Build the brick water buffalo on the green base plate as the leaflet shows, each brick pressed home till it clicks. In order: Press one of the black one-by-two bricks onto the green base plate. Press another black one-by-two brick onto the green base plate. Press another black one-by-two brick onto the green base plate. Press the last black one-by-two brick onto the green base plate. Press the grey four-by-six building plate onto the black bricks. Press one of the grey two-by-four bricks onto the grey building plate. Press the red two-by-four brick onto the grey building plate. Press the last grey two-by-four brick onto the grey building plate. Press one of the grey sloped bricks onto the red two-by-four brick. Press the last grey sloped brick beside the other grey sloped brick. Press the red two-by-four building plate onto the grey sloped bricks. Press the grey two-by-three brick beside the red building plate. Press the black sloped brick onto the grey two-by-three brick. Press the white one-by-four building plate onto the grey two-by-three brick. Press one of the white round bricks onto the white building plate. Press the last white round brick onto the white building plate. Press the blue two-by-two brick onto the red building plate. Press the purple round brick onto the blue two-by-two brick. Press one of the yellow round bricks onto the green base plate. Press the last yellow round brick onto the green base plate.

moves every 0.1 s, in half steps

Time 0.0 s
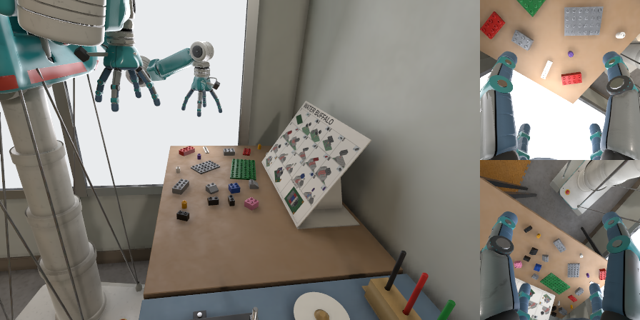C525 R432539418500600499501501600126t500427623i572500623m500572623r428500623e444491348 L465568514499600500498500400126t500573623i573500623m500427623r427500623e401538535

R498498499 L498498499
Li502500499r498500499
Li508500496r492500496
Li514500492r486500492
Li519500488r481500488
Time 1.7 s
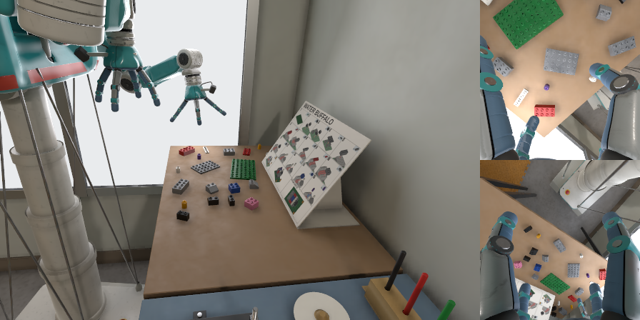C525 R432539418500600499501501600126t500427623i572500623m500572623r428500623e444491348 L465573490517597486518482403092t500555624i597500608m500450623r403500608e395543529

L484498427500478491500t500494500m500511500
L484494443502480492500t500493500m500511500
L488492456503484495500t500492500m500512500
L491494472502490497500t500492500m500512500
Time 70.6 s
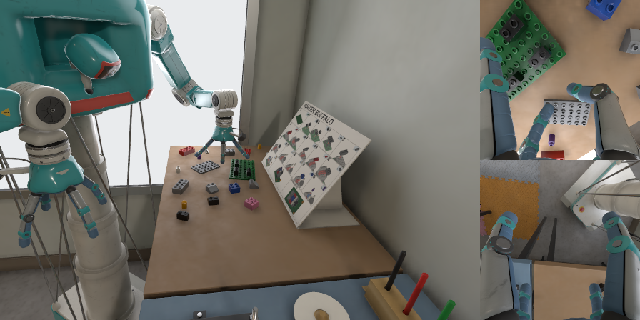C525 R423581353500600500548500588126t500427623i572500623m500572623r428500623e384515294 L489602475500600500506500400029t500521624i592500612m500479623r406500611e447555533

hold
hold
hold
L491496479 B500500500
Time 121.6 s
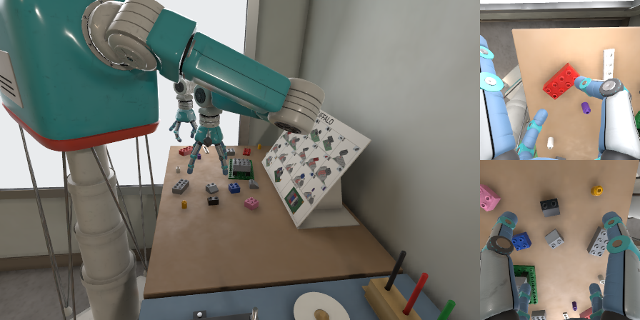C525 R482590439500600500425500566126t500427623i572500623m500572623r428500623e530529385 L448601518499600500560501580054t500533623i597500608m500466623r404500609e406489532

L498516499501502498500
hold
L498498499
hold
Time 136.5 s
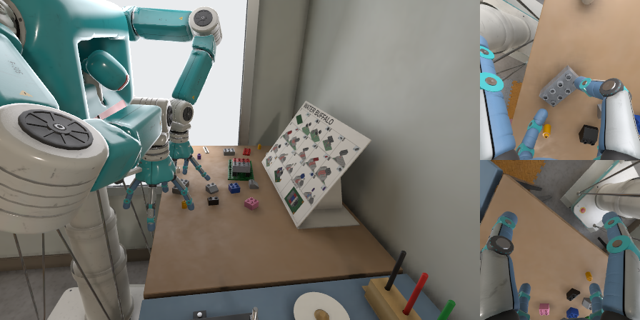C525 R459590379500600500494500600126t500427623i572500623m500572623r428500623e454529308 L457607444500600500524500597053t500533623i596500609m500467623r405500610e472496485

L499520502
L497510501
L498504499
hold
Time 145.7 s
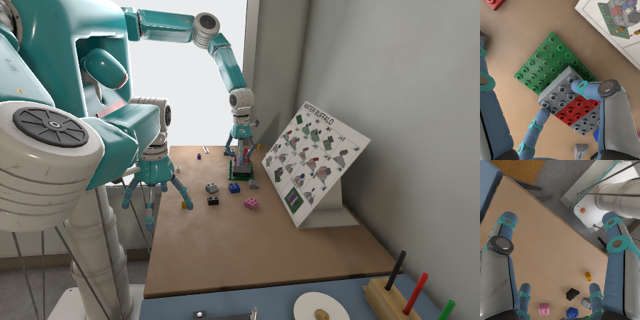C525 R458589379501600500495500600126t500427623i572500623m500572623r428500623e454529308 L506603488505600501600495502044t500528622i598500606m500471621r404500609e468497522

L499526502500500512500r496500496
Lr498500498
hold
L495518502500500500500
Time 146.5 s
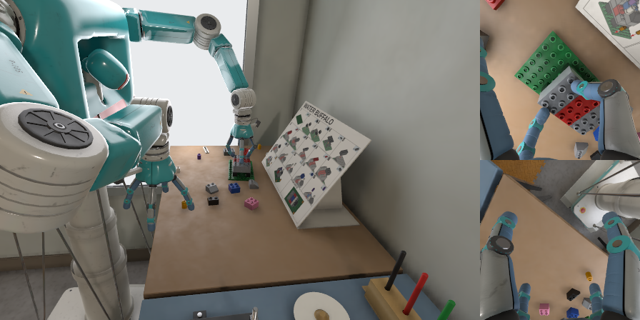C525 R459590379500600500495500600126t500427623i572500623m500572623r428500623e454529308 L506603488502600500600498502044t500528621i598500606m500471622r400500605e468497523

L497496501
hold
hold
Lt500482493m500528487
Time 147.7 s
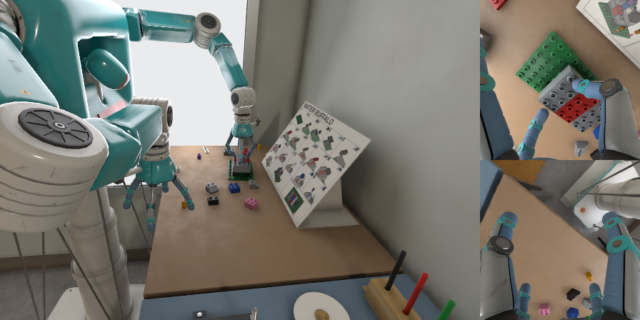C525 R459590379500600500495500600126t500427623i572500623m500572623r428500623e454529308 L506600488502600501600498502048t500530622i598500606m500469623r400500605e468496523

L480454470500488500500t500502501m500498500r502500502e502458488
L466464442500476500500t500502501i498500502r503500503e508464470
L460482420500466500500t500502501
L451502411499460502500
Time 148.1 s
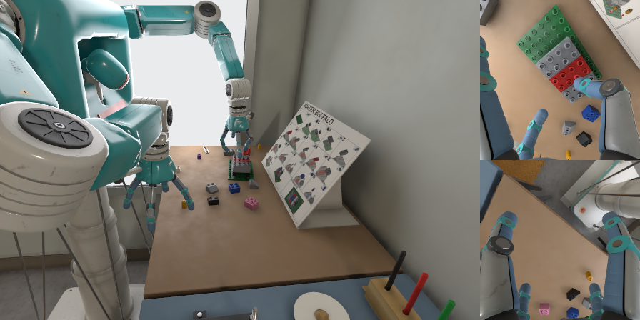C525 R459590379500600500495500600126t500427623i572500623m500572623r428500623e454529308 L500593477502600501598498518052t500532623i597500608m500467623r402500607e469488517

L450508406499456502500r501500501
L449508407499454502500e514502421
L451508411499456502500e510500421
L454510417499460502500t500501500e506508428
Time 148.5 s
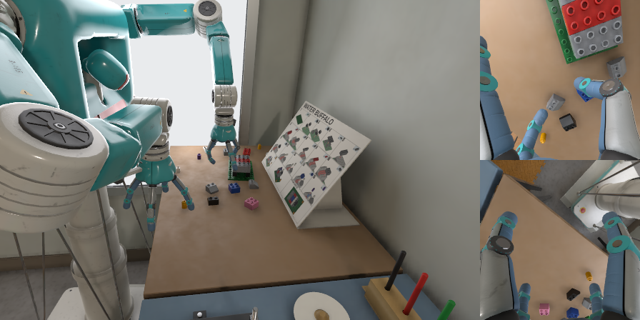C525 R459590379500600500495500600126t500427623i572500623m500572623r428500623e454529308 L489596456501600501587499549052t500532623i596500608m500467623r403500608e472488501

L463516431499468502500e503514437
L472524448500478500500e500520450
L482530467500486500500
L490532485498490499500
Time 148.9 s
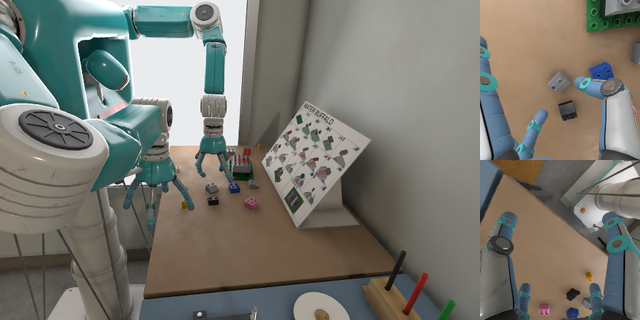C525 R459590379500600500495500600126t500427623i572500623m500572623r428500623e454529308 L483601444500600501577499564053t500533623i596500608m500467623r403500608e472492490

L497520496
hold
hold
hold
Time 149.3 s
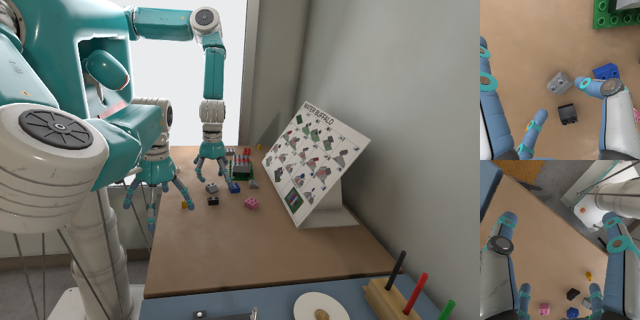C525 R459590379500600500495500600126t500427623i572500623m500572623r428500623e454529308 L483604444501600500576499565053t500533623i596500608m500467623r403500608e473494489

L499514502
L501532503499502502500
L499536502
L500532500
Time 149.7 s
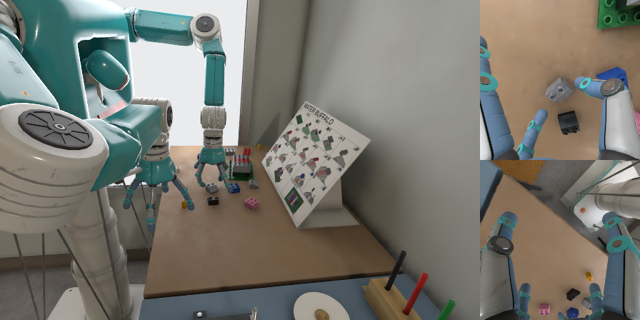C525 R459590379500600500495500600126t500427623i572500623m500572623r428500623e454529308 L483610444500600500576500565053t500533623i596500608m500467623r403500608e473500489

L500526500
L498516499
L497506501
hold
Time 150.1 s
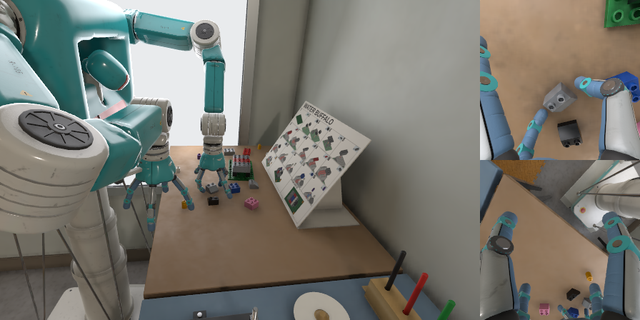C525 R459590379500600500495500600126t500427623i572500623m500572623r428500623e454529308 L483614444500600500576500565053t500533623i596500608m500467623r403500608e472504488

hold
L500498500
hold
Lt500497500m500504500
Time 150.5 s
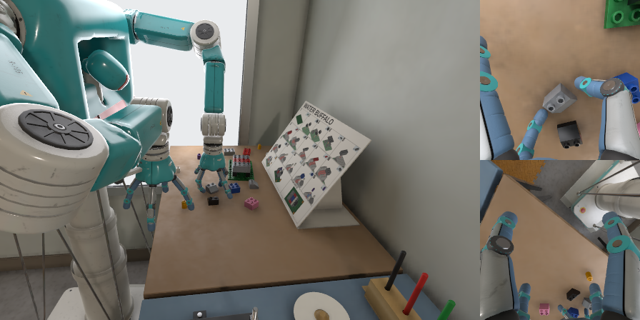C525 R459590379500600500495500600126t500427623i572500623m500572623r428500623e454529308 L483614444500600500576500565053t500533623i596500608m500467623r403500608e472504488

Lt500496500
Lt500496500m500504500
Lt500496500m500504500
Lt500496500m500504500
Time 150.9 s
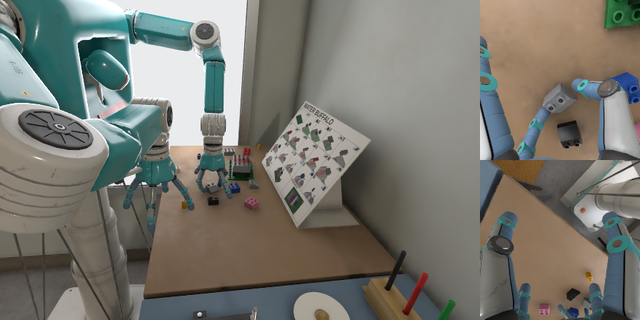C525 R459590379500600500495500600126t500427623i572500623m500572623r428500623e454529308 L483614444500600500576500565044t500529623i596500608m500471623r403500608e472504488

Lt500496500m500504500
Lt500496500m500504500
Lt500496500m500504500
Lt500496500m500504500
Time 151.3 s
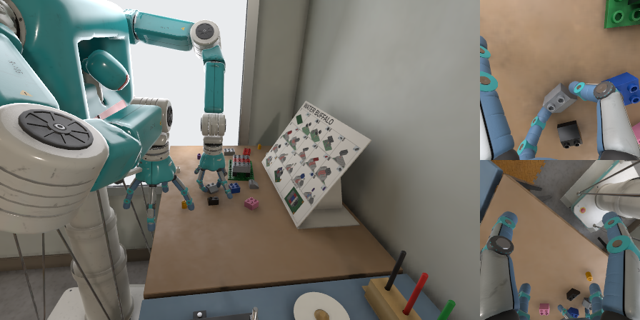C525 R459590379500600500495500600126t500427623i572500623m500572623r428500623e454529308 L483614444500600500576500565035t500524623i596500608m500476623r403500608e472504488

Lt500496500m500504500
Lt500496500m500504500
Lt500498500m500502500
Lt500489495i498500502m500517492r502500501
Lt500478487i496500503m500532479r504500503
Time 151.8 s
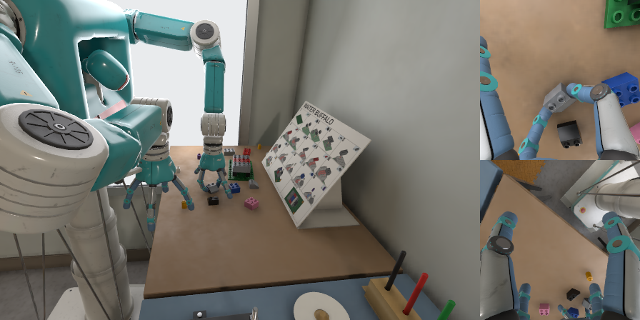C525 R459590379500600500495500600126t500427623i572500623m500572623r428500623e454529308 L483614444500600500576500565028t500520623i596500608m500479623r404500609e472504488

L498494499t500471479i495500504m500540467r505500504
L499474502500502500500i495500504m500539468r505500504e501474498
L502452505500506500500t500471480i495500504r505500504
L517442523500518500500t500472481i495500504r505500504
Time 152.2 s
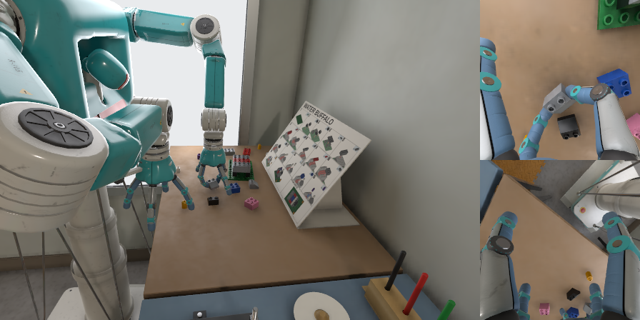C525 R459590379500600500495500600126t500427623i572500623m500572623r428500623e454529308 L483611445500600500577500564025t500518621i591500612m500480622r409500613e473499489

L532442545500532500500i494500504r506500504
L545448567500544500500i494500504r506500504
L551456577500552500500i494500503r506500504
L551462577501552498500i494500503r506500503e492480569
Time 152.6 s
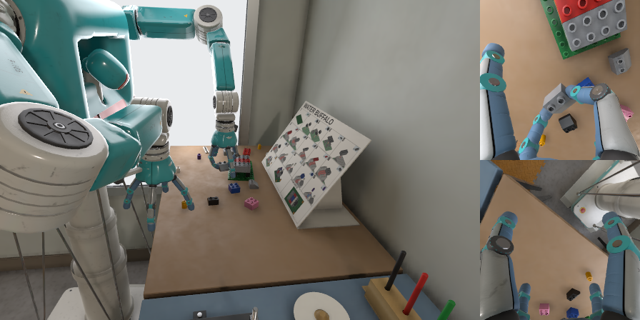C525 R459590379500600500495500600126t500427623i572500623m500572623r428500623e454529308 L493598458500600500593500537025t500518622i584500617m500480622r416500618e472492504

L550466571501550498500i494500503r505500503e490488559
L542482560500540500500e492498544
L532500550500530500500i497500502r504500502e495512529
L520516530501520498500i497500502r502500501e497522517
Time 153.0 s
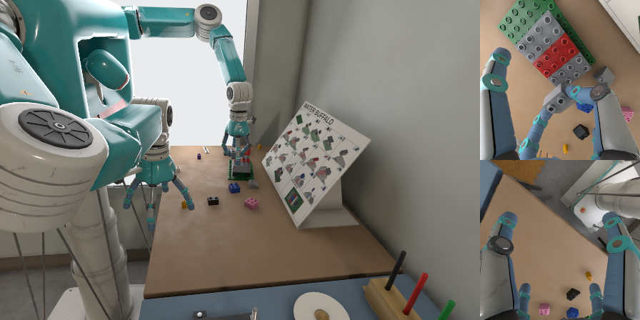C525 R459590379500600500494500600126t500427623i572500623m500572623r428500623e454529308 L502595471500600500600500507025t500518622i578500620m500480622r421500621e471491514

L508526511501510498500
L500518500500504500500i497500501r502500500
L498506499500502500500
L498498499
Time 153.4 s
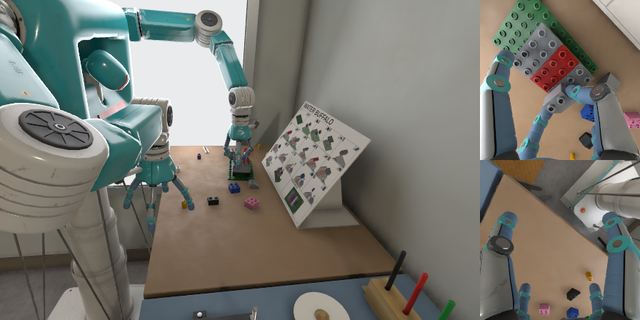C525 R459590379500600500495500600126t500427623i572500623m500572623r428500623e454529308 L503599473500600500600500502025t500518622i575500622m500480622r424500621e471495514

hold
hold
hold
L501502498
L502506497499500502500
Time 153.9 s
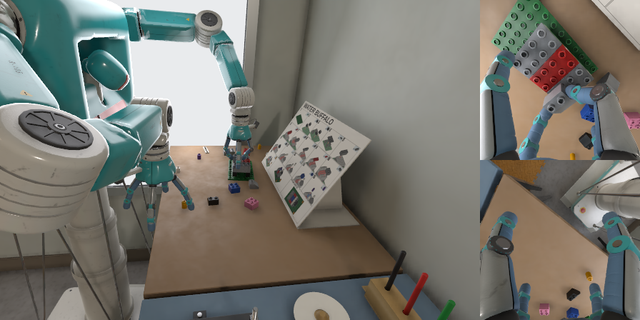C525 R459590379500600500495500600126t500427623i572500623m500572623r428500623e454529308 L504599473500600500600500502025t500518622i575500622m500480622r424500621e471496514

L499506497
L497504501
hold
L497500501
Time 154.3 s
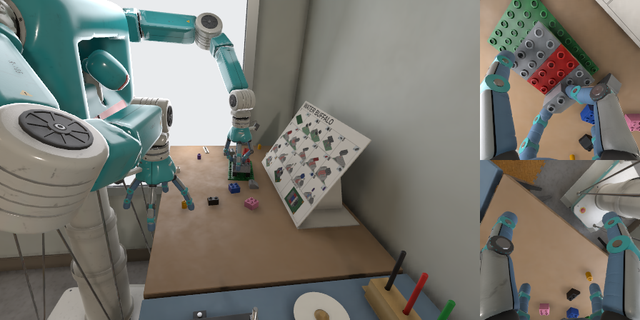C525 R459590379500600500495500600126t500427623i572500623m500572623r428500623e454529308 L504601472499600500600501502025t500518622i575500622m500480622r424500621e471497514

L498500499
L499500497
L500498500
L502500501
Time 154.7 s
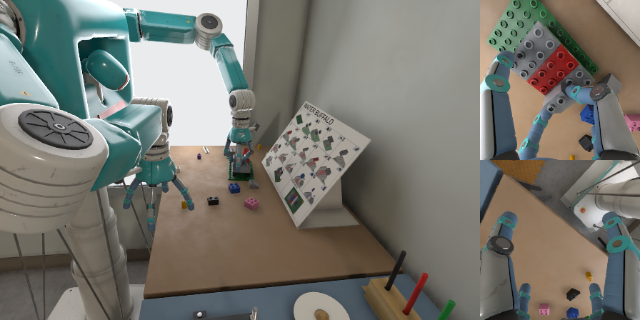C525 R459590379500600500495500600126t500427623i572500623m500572623r428500623e454529308 L504601472499600500600501502025t500518622i575500622m500480622r424500621e471498513

L499504502
L497506501
L497512501
L497516501
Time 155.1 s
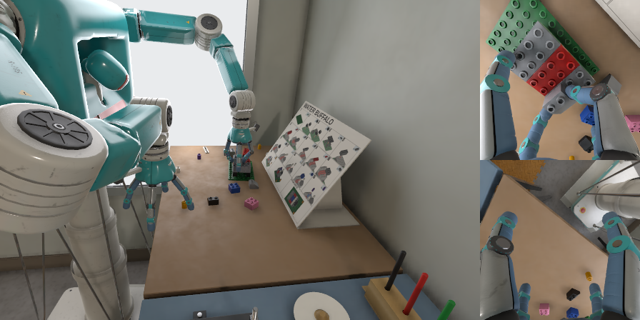C525 R459590379500600500495500600126t500427623i572500623m500572623r428500623e454529308 L504601472500600500600500502025t500518621i575500622m500480622r424500621e471498513

L497514501
hold
L497506501
L497500501
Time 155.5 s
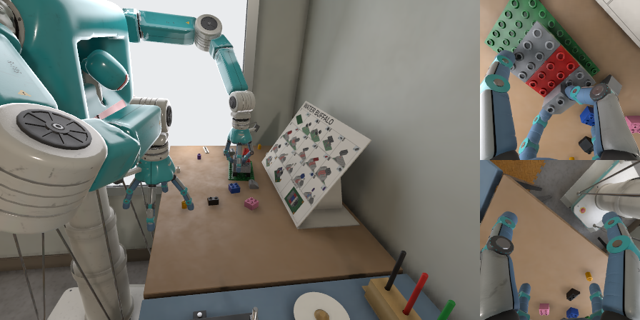C525 R459590379500600500495500600126t500427623i572500623m500572623r428500623e454529308 L504602472500600500600500502025t500518621i575500622m500480622r424500621e471499513

L497498501
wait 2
Lt500485492m500524487
Lt500499500m500501500
Lt500501500m500499500
Lt500502500m500498500
Lt500503500m500498500
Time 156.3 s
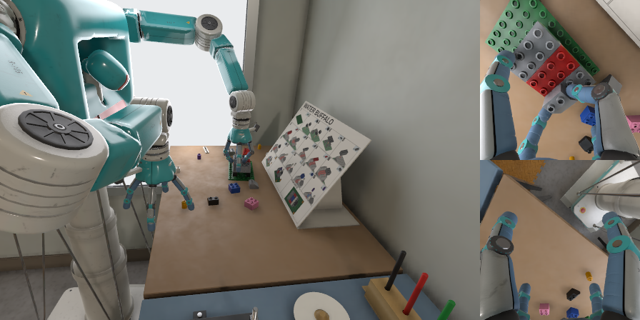C525 R459590379500600500495500600126t500427623i572500623m500572623r428500623e454529308 L504602472500600500600500502029t500520622i575500622m500477623r424500621e471498514

Li501500499m500498500r499500499
Lt500503501i503500499r497500499
hold
L497490501t500503501
L498478499t500504501
L500466500t500501500i501500499r499500499e501474503
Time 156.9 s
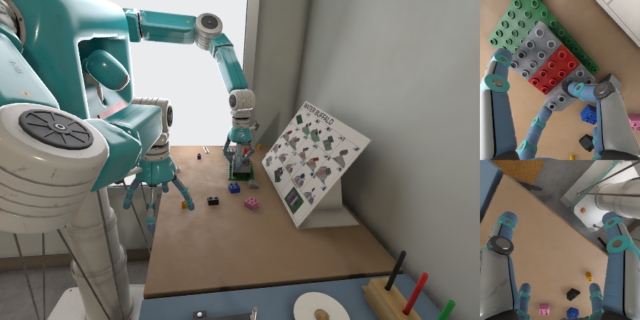C525 R459590379500600500495500600126t500427623i572500623m500572623r428500623e454529308 L504600472500600500600500502035t500524622i578500621m500475623r421500620e471497514

L498462499t500501500i509500495m500499500r491500495e499472502
L498470499t500501500i511500493m500498500r487500492e499480502
L497484496501500498500t500502501i511500493r488500492
Lt500502501i509500494r491500494
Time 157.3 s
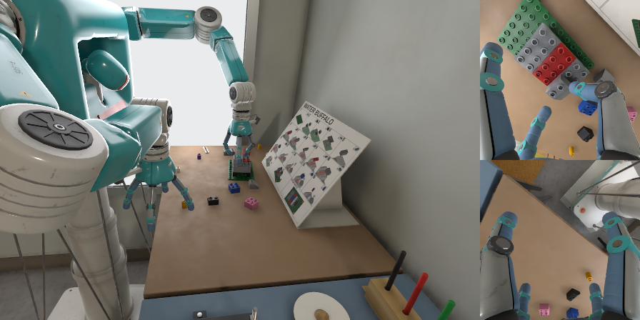C525 R459590379500600500494500600126t500427623i572500623m500572623r428500623e454529308 L504595472500600500600500502038t500525622i587500615m500474623r411500614e471492514

Lr494500495
Li505500496r496500497
Li504500497
Lr497500498
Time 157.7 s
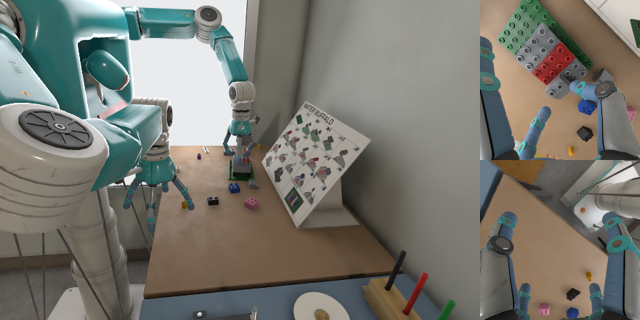C525 R459590379500600500494500600126t500427623i572500623m500572623r428500623e454529308 L504594472500600500600500502039t500526623i594500610m500474623r405500610e471492514

L498498499t500495500m500504500r498500498
Lr499500499
Lt500495500
Lt500495500m500504500
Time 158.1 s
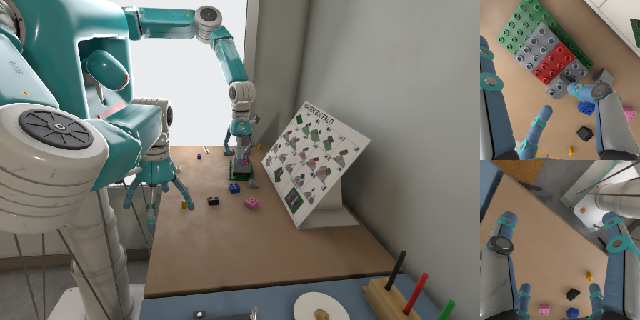C525 R459590379500600500495500600126t500427623i572500623m500572623r428500623e454529308 L504594472500600500600500502031t500521623i596500609m500477623r404500608e471492514

Lt500495500m500504500
Lt500495500m500504500
Lt500495500m500504500
Lt500495500m500504500
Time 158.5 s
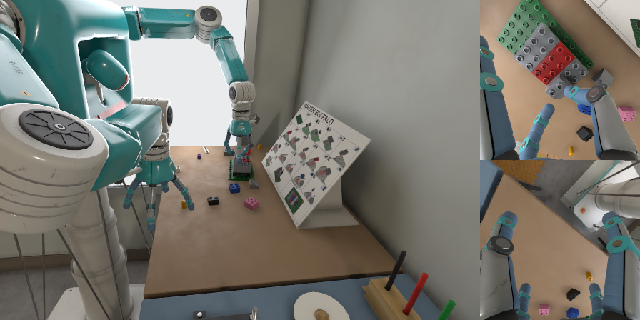C525 R459590379500600500495500600126t500427623i572500623m500572623r428500623e454529308 L504594472500600500600500502021t500515623i596500609m500481623r404500608e471492514

Lt500495500m500504500
Lt500495500m500504500
Lt500495500m500504500
Lt500495500m500504500
